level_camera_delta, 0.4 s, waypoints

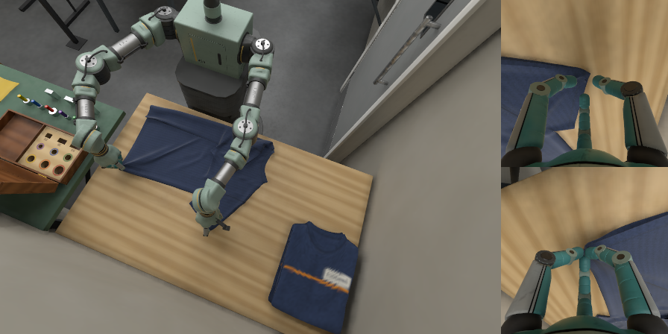R -541 973 334, -2 100 -7, 91 5 40, 2, tips 0 -10 144, 8 5 143, -7 4 143. L -133 978 81, -8 96 -26, -9 -27 -96, 29, tips 0 23 147, 19 -11 147, -19 -11 147. Base. Camera 1822, 4 94 33, 100 -4 0

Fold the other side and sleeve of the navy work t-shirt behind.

R500500500500500500498t500506497i494496497m507496496 L500523500500500500516t500507500i506497500m494497500
